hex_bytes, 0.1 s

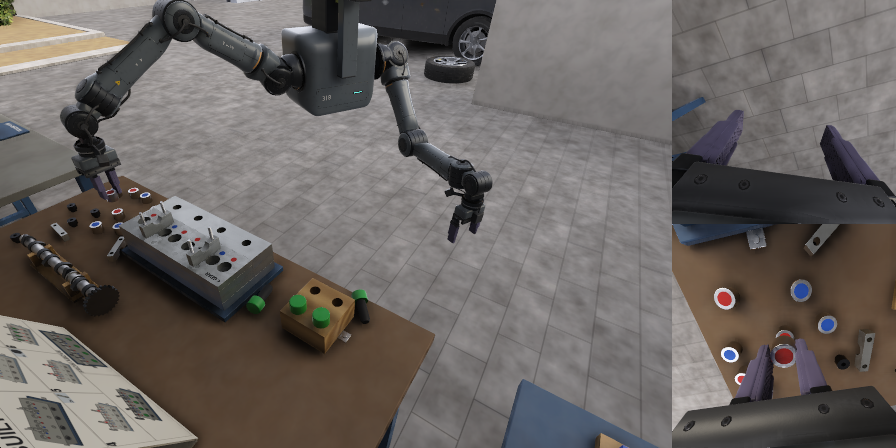R -644 564 874, 0 100 0, -56 0 -83, 29. L 456 794 979, 0 100 0, 86 0 50, 94. Base. Camera 1526, 1 61 79, 100 -1 0

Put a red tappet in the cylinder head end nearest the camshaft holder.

91881D7B2800800800FFF800800800800800800000800800800
